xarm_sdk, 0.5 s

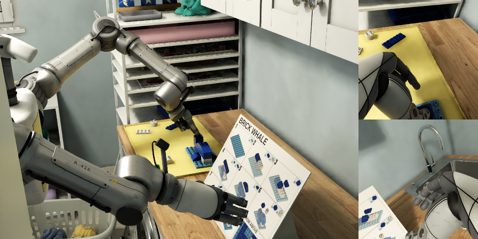R 535 -514 244, 67 47 -57, 57 -82 0, 49, tips 13 18 134, 25 83 135, 7 84 136, -11 84 131. L 691 279 76, 53 -21 -82, 0 -97 25, 25, tips 14 -23 133, 16 -80 136, 7 -47 80, -11 -43 71. Base. Camera 220 -1363 796, 22 90 -36, 97 -25 -4
right.set_servo_cartesian([534.6, -514.0, 244.2, 179.8, -55.1, 35.2])
right.set_gripper_position(405)
right.move_thumb(13.2, 17.9, 134.2)
right.move_index(24.6, 83.2, 135.3)
right.move_middle(6.6, 84.0, 135.8)
right.move_ring(-11.2, 84.3, 131.4)
left.set_servo_cartesian([691.5, 279.1, 76.3, 163.0, -31.0, 8.8])
left.set_gripper_position(201)
left.move_thumb(14.1, -22.9, 133.3)
left.move_index(15.9, -80.4, 135.7)
left.move_middle(6.7, -47.0, 79.7)
left.move_ring(-11.0, -43.3, 71.0)
base.move(0.0, 0.0, 0.0)

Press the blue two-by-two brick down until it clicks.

right.set_servo_cartesian([537.9, -513.5, 243.3, 179.8, -55.1, 35.2])
right.set_gripper_position(404)
right.move_thumb(13.1, 18.3, 134.2)
right.move_index(24.6, 83.4, 135.4)
right.move_middle(6.9, 84.1, 135.3)
right.move_ring(-11.3, 84.8, 131.3)
left.set_servo_cartesian([684.7, 282.7, 93.8, 165.0, -30.6, 7.7])
left.set_gripper_position(223)
left.move_thumb(13.1, -19.9, 134.4)
left.move_index(16.3, -80.8, 135.7)
left.move_middle(6.8, -47.4, 79.3)
left.move_ring(-11.0, -43.2, 71.0)
base.move(-0.1, 0.0, 0.0)
